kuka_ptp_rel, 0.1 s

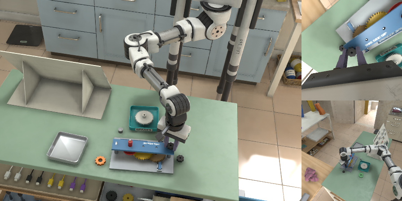R joints 56 87 -87 99 87 -94 -124, 758 -65 942, 0 -1 -100, -24 -97 1, 26. Torso joints 679. Base. Camera 1568 -28 2008, -69 -11 -72, -21 98 6

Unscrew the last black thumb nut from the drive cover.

PTP_REL {A1 0.07, A2 0.07, A3 0.12, A4 0.07, A5 0.09, A6 -0.11, A7 0.01}
GRIP(0.0)
